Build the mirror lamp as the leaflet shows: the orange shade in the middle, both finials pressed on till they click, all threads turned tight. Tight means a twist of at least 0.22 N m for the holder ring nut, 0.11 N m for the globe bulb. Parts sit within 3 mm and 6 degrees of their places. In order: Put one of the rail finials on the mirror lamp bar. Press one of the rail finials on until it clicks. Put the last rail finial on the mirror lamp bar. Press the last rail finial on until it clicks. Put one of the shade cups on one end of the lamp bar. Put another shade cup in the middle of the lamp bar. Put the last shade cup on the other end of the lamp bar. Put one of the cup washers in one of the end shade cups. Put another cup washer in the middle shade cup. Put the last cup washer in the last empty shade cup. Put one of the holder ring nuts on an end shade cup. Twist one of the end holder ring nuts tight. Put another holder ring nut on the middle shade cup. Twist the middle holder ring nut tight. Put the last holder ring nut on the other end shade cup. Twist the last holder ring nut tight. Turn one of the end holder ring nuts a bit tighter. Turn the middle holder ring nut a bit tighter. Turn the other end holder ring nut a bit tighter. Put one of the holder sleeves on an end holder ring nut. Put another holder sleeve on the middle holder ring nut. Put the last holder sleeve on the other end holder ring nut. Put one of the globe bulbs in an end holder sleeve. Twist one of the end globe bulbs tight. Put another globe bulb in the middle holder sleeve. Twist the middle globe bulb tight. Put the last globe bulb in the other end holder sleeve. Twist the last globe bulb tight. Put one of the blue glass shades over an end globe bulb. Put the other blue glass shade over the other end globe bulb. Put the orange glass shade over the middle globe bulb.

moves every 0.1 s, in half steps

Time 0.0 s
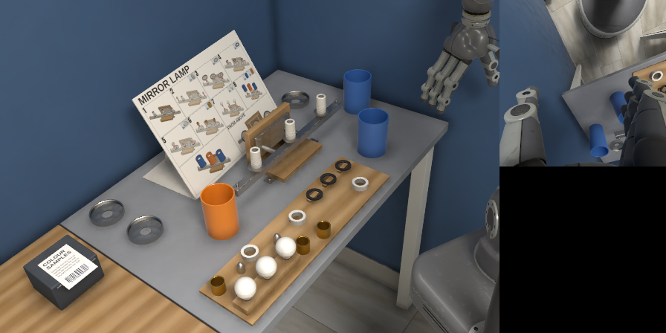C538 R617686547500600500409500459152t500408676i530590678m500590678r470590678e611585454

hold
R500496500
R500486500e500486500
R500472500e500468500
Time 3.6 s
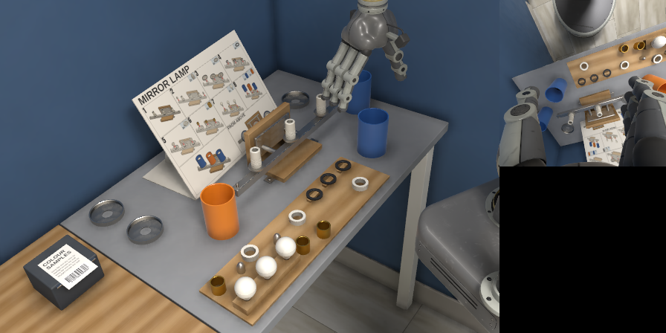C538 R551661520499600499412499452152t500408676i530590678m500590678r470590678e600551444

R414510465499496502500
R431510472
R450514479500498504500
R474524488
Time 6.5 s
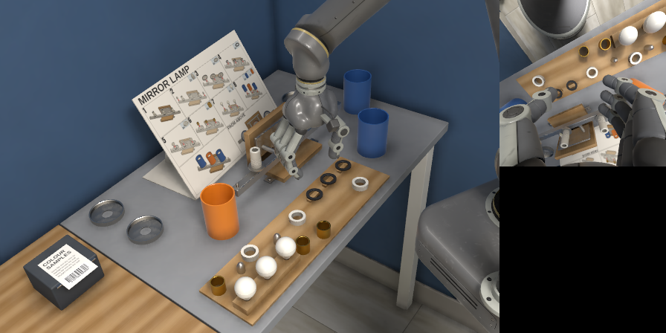C538 R518691496497600499406497465075t500443676i530542678m500542678r470542678e585557457

R469536469500508500500t500511500i500488500m500488500r500488500
R469536469500506500500t500512500i500488500m500488500r500488500
R471534470499506502500t500512500i500489500m500489500r500489500
R471536470499508502500t500512500i500495500m500495500r500495500
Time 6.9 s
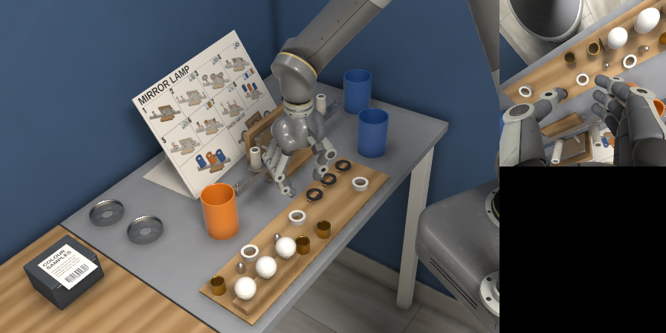C538 R512698490497600498405497469052t500454676i530529678m500529678r470529678e578560459

R469536469502508501500t500512500i500496500m500496500r500496500
R469536469502508501500t500512500
R469536469499508502500t500512500
R470534472499506502500t500505499i500496499m500496499r500496499
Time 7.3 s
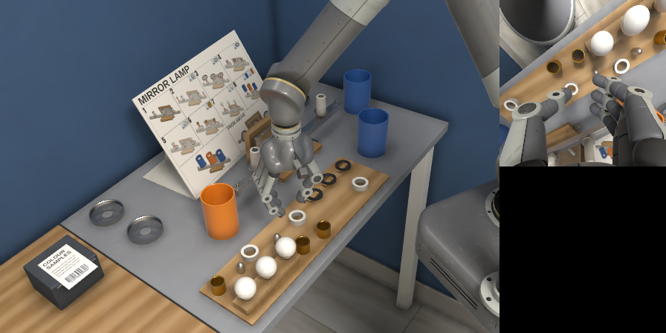C538 R504708482497600499403496476033t500469676i530525678m500525678r470525678e570564461

R471532473500506500500t500502500i500499500m500499500r500499500
R473532474500506500500t500504499i500498500m500498500r500498500
R477528476502506501500t500511497i500495499m500495499r500495499
R481522481501506503500t500501500i500501500m500501500r500501500
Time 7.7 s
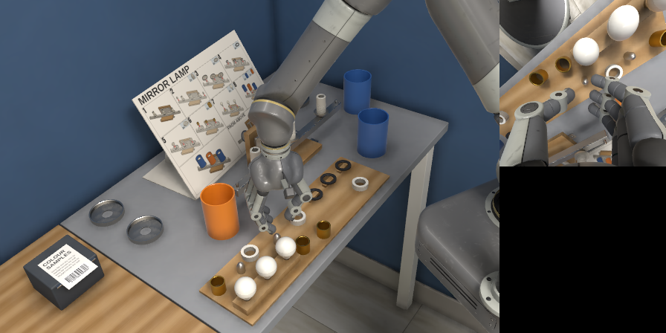C538 R498714477497600499402497481023t500476674i530522677m500522677r470522677e562568461

R487518486t500499501
R494518494500502500500
R496516498
R498512499
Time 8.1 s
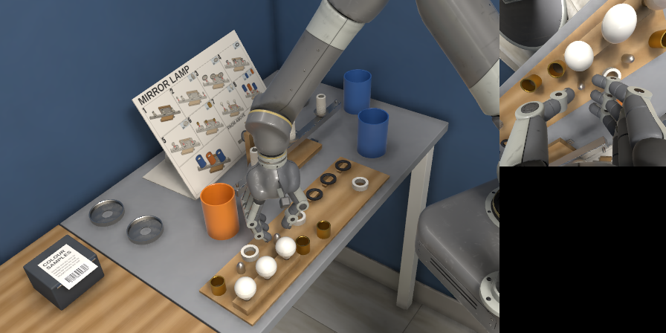C538 R497718475497600499402496482028t500473676i530524678m500524678r470524678e558571461

R500506500
R502504501
hold
hold
hold
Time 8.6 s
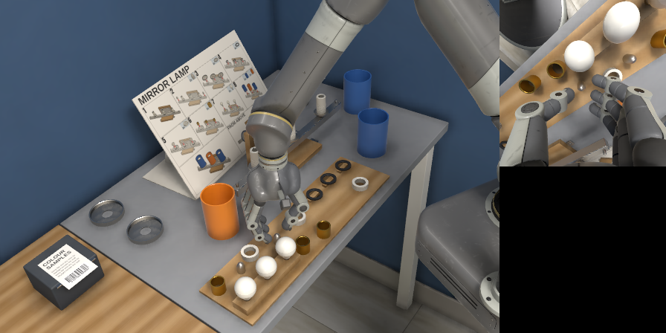C538 R497719475496600499402496482028t500473676i530525678m500525678r470525678e557571461

R501514498
R503528499
R503534499
R501532498
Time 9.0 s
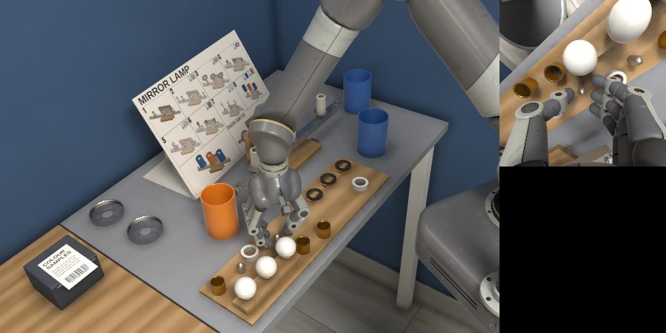C538 R497724475496600499402496482028t500473676i530525678m500525678r470525678e555574463

R500524500
R500514500
R502506501
hold
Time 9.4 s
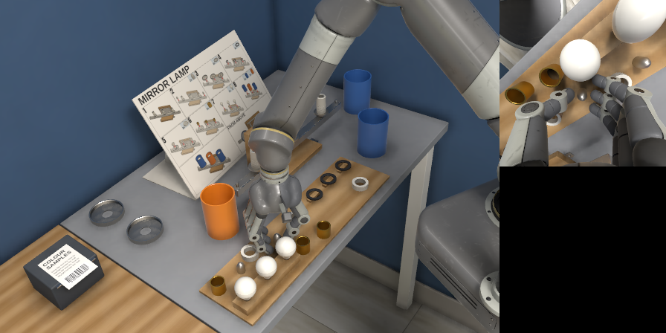C538 R497728475496600499402496482028t500473676i530525678m500525678r470525678e552576463

hold
hold
R500500500t500508500i500492500m500492500r500492500
R500498500t500501500i500499500m500499500r500499500
Rt500504499i500499500m500499500r500499500
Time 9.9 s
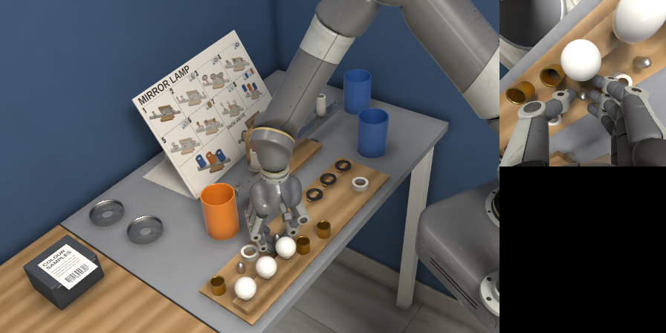C538 R498728475496600499402496482022t500476676i530521678m500521678r470521678e553576463

Rt500504499i500499500m500499500r500499500
hold
Rt500503501i500495500m500495500r500495500
Rt500503501i500495500m500495500r500495500
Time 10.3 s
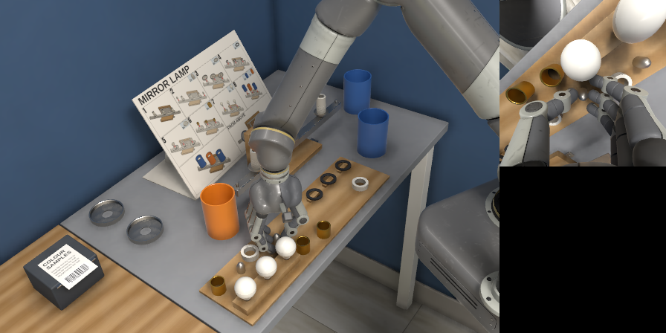C538 R498728475496600499402496482017t500479675i530520678m500520678r470520678e553576463

Rt500498501i500495500m500499500r500495500
Rt500501500i500501500r500501500
Rt500503498i500501499m500499499r500501499
R500492500
R500478500t500505499i500498500m500496500r500498500
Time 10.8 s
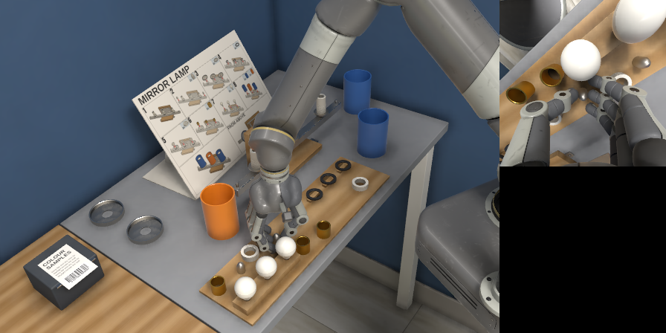C538 R497727475496600499402496482016t500480675i530517677m500520678r470517677e553575463

R500456500m500496499
R502436501t500503500m500495499
R495426509498504499500
R486426526498510499500t500503499
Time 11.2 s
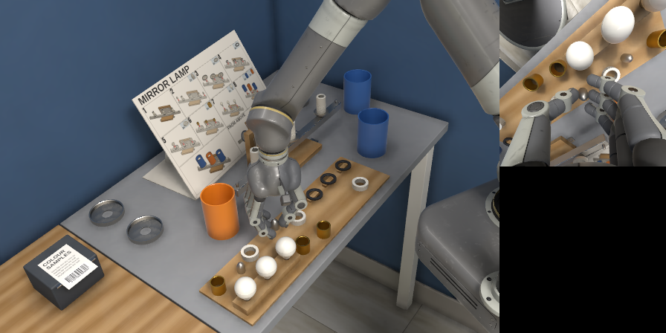C538 R497714476496600499401496483015t500481676i530515678m500520679r470515678e560569460

R472438551500520500500
R459456571500530500500
R452468583498534499500
R452470588498536499500
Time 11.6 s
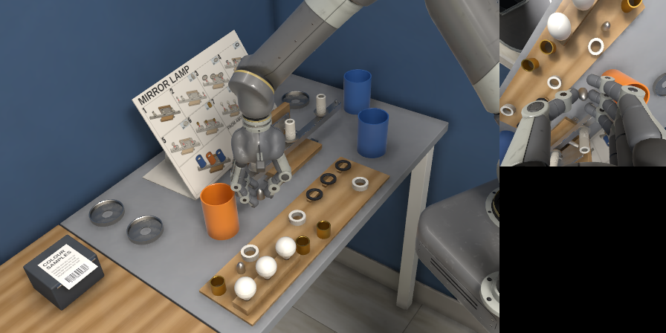C538 R489703490496600499400496504015t500481676i530515678m500520679r470515678e561570462

R450474584500538500500
R446478578502540501500
R450496562502538501500
R459518542502530501500
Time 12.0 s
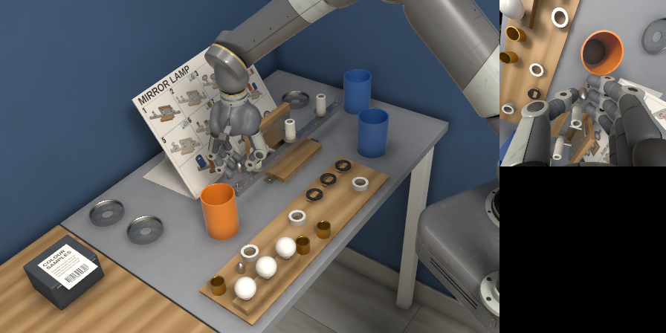C538 R478699507497600500406497534015t500481676i530515678m500520679r470515678e554577467

R475534521502520501500
R491542509
R499536502
R501522498
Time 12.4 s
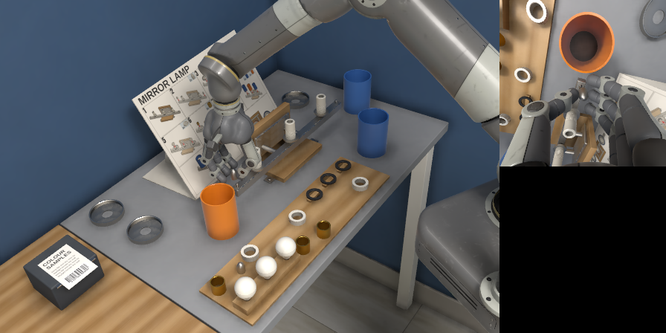C538 R474706510497600501409497542015t500481676i530515678m500520679r470515678e549583470

R501512498
hold
hold
hold
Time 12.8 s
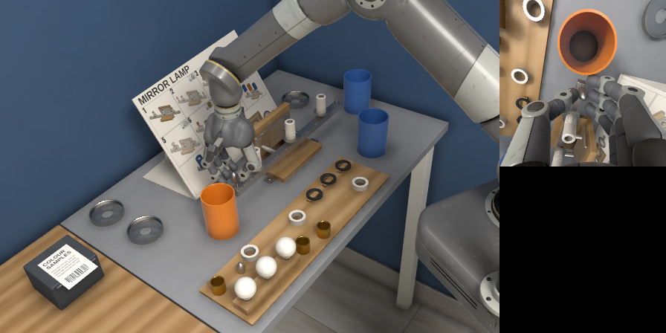C538 R474709510496600501409496542015t500481676i530515678m500520679r470515678e548584470

R504508497
R506516497
R505518498
R503514499501500498500
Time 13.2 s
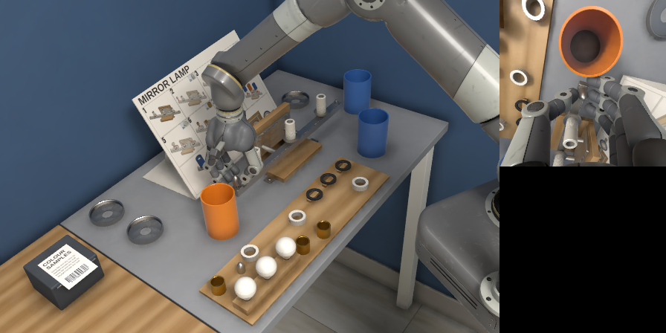C538 R475712510496600501409496542015t500481676i530515678m500520679r470515678e548584470

R500508500
R500502500
hold
hold
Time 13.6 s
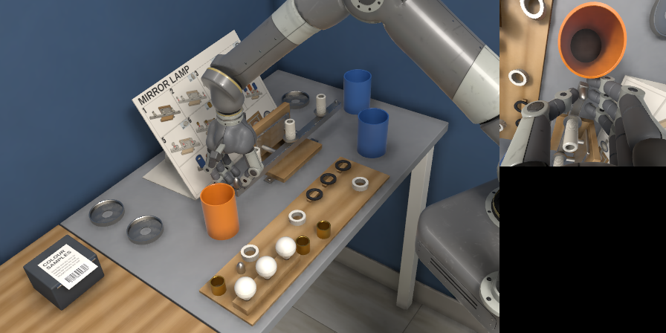C538 R475713510497600502409497542015t500481676i530515678m500519679r470515678e547585470

R500498500t500502499m500496499
R500496500t500501500m500499500
R500492500t500499500i500501500m500501500r500501500
R500488500t500498500i500503500m500502500r500503500
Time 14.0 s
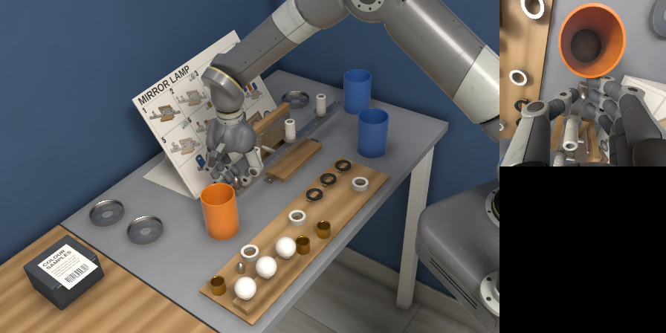C538 R475712510497600502409497542016t500481676i530515678m500520679r470515678e547585470

R499480502t500496500i500504500m500503500r500504500
R498474504t500496500i500505500m500504500r500505500
R501478503i500504500m500502499r500504500
R502488501t500498500i500503500m500500499r500503500
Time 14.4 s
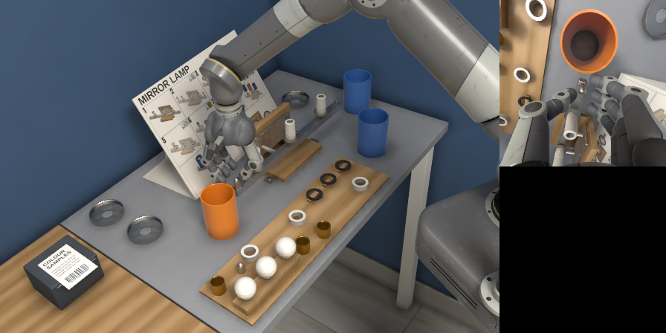C538 R475707510497600502409497542024t500477676i530520678m500524679r470520678e549583469

hold
Rt500499500m500499500
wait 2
Rt500505500i500496501m500494500r500496501
hold
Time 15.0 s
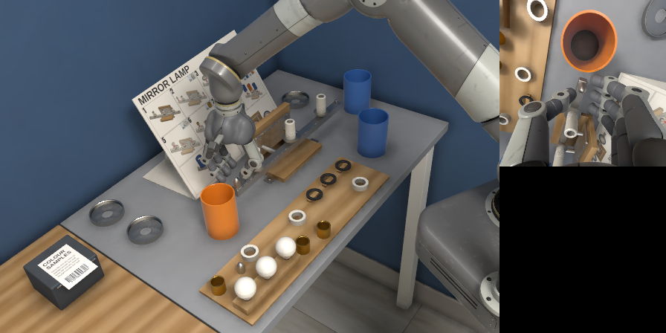C538 R475707510497600502409497542019t500478676i530520678m500520678r470520678e549583469

Rt500505500i500495500m500494500r500495500
R500498500t500505500i500494500m500494500r500494500
Rt500505500i500494500m500494500r500494500
Rt500505500i500494500m500494500r500494500
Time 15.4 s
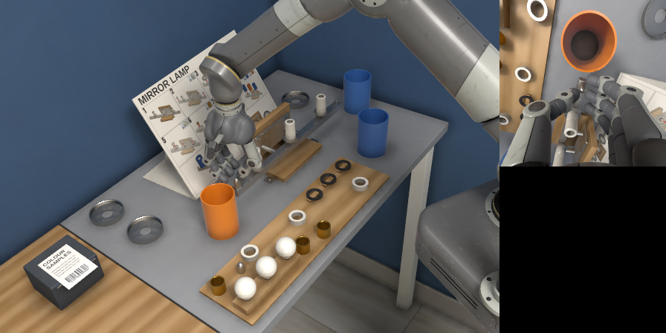C538 R475707510497600502409497542006t500483676i530514679m500513678r470514679e549583469

Rt500505500i500494500m500494500r500494500
Rt500505500i500494500m500494500r500494500
R500506500t500505500
R500516500t500503499i500498499m500498499r500498499
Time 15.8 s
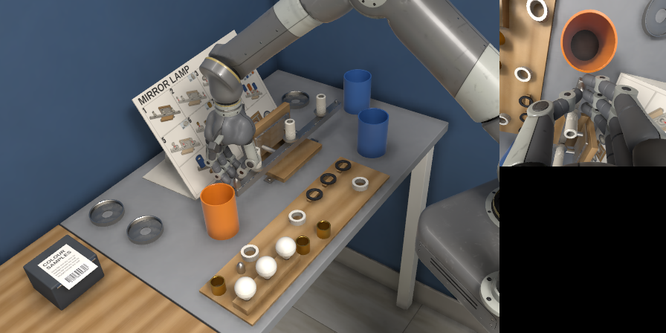C538 R475707510497600502409497542000t500488676i530508679m500508679r470508679e549583469

R500522500t500511495i500494497m500493497r500494497
R500526500t500506497i500496498m500495498r500496498
R503532499i500498500r500498500
R503536499498500499500t500504499
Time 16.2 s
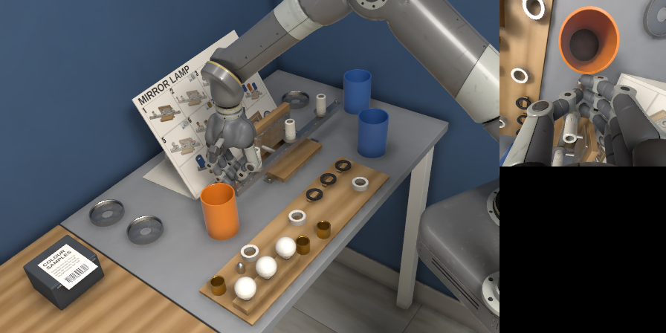C538 R475709511496600502409495542000t500489675i530504677m500509678r470504677e548584470

R500538500
hold
hold
R500522500t500502500m500497500
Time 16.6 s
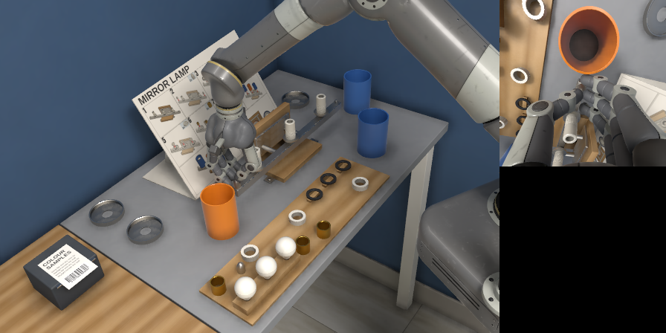C538 R475709511496600502409495542000t500489675i530504677m500509678r470504677e548584470

R500506500t500500501m500499500
R500482500t500498500i500502500m500501500r500502500
R501460498t500497500i500503500m500503500r500503500
R502448488500494500500t500493499i500511500m500507499r500511500
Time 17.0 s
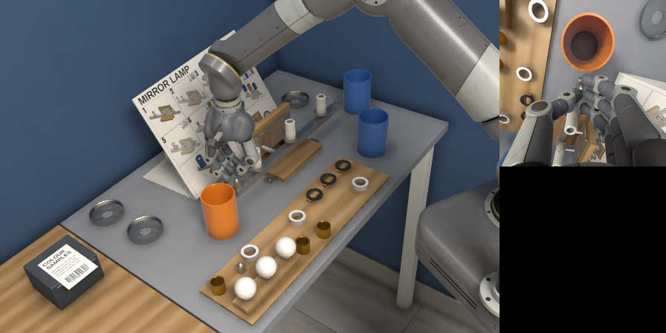C538 R475705510497600501409497542000t500487675i530506677m500510678r470506677e550582469

R502452471500488500500t500485500i500516500m500515500r500516500
R502472442500478500500t500488501i500517501r500517501
R502490417500466500500
R505496403500460500500
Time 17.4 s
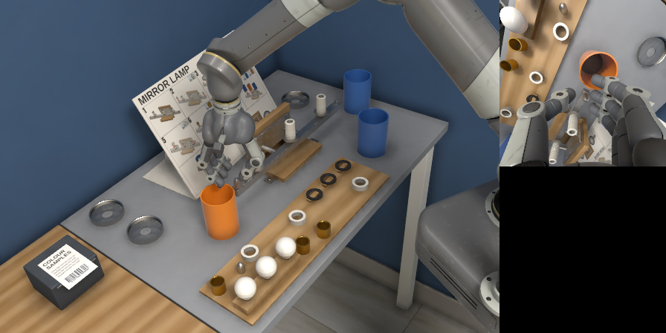C538 R475698495496600501402496521026t500475676i530524678m500524678r470524678e553575464

R504498400498458499500t500498500
R504498400498458499500
R504498400500460500500
R504498400500460500500
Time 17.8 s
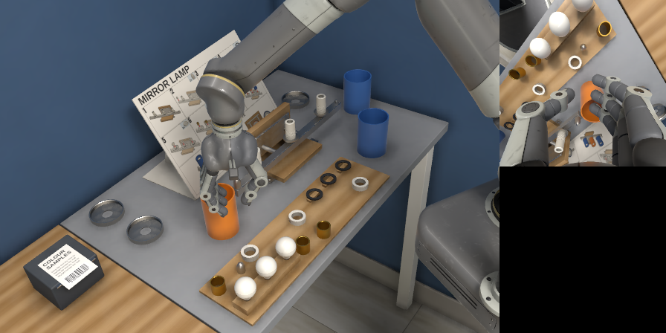C538 R476698476496600500400496493028t500473676i530525678m500525678r470525678e556570457

R505502403498460499500
R502522417498466499500
R503546436500474500500
R501568464500486500500
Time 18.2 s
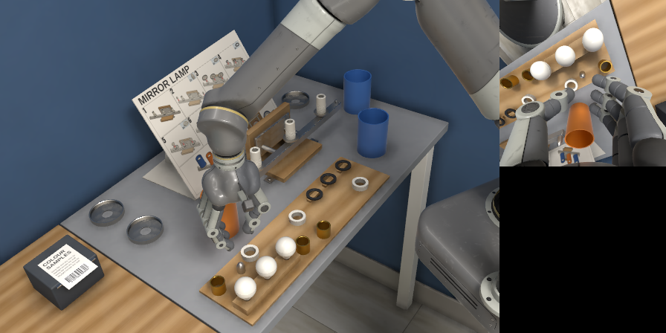C538 R477705456496600499406496466029t500473676i530525678m500525678r470525678e554569452

R500576487
R501566498498498499500
R502546501
R502528501
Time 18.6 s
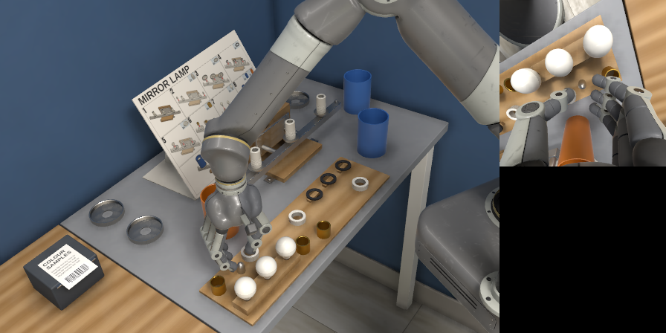C538 R477718455497600498406497465029t500473676i530525678m500525678r470525678e547576455

R502516501
hold
hold
hold
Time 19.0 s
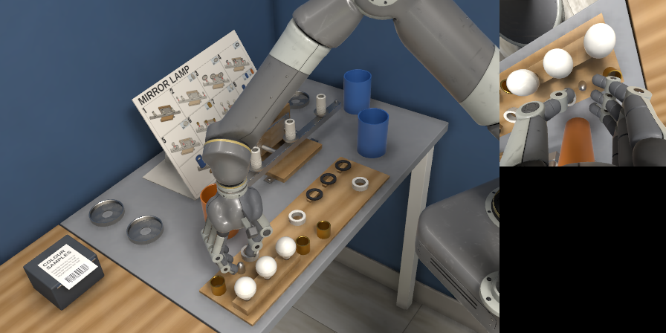C538 R477719456497600498406497465029t500473676i530525678m500525678r470525678e546577455

R500500500
R500502500
R498514499
R497528501
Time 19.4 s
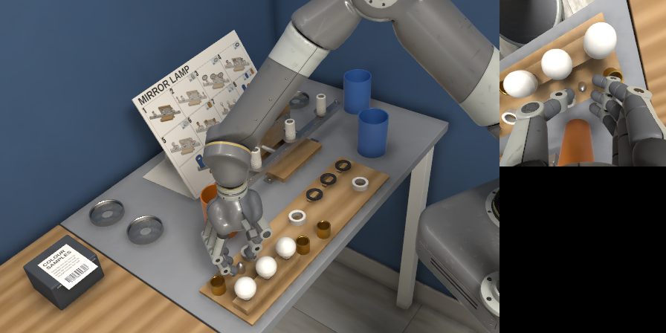C538 R477720455497600498406497465029t500473676i530525678m500525678r470525678e545578455

R497534501502500501500
R500534500
R502524501
R500516500
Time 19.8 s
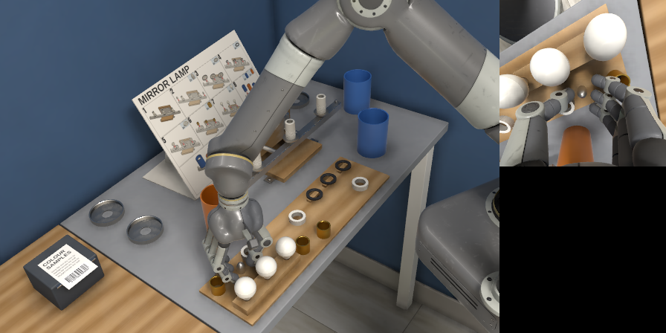C538 R477727456496600499407496465029t500473676i530524678m500525678r470525678e542581456

hold
hold
R502500501t500501500m500499500r500499500
R502490501504498497500t500504499i500500501m500498499r500498499
